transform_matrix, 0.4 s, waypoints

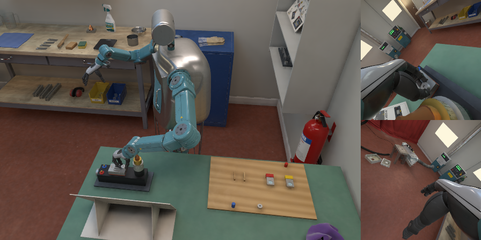R 472 -315 249, 0 0 -100, 100 0 0, 96, tips 15 -12 123, 21 106 124, 4 106 125. L 377 329 120, 0 0 -100, -80 60 0, 18, tips 16 -30 125, 24 -63 126, 6 -63 126. Base. Camera 338 1417 1283, -19 -75 -64, -97 25 -1
right matrix: -0.001 1.000 0.000 0.472 1.000 0.001 0.000 -0.315 0.000 0.000 -1.000 0.249; gripper: 0.096; thumb: 0.015 -0.012 0.123; index: 0.021 0.106 0.124; middle: 0.004 0.106 0.125
left matrix: -0.602 -0.799 -0.001 0.377 -0.799 0.602 0.002 0.329 -0.002 0.002 -1.000 0.120; gripper: 0.018; thumb: 0.016 -0.030 0.125; index: 0.024 -0.063 0.126; middle: 0.006 -0.063 0.126
base: 0.000 0.000 0.000

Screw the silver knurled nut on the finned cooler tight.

left matrix: -0.898 -0.440 -0.004 0.377 -0.440 0.898 0.008 0.330 -0.001 0.009 -1.000 0.119; gripper: 0.000; thumb: 0.017 -0.046 0.120; index: 0.022 -0.054 0.123; middle: 0.006 -0.056 0.123
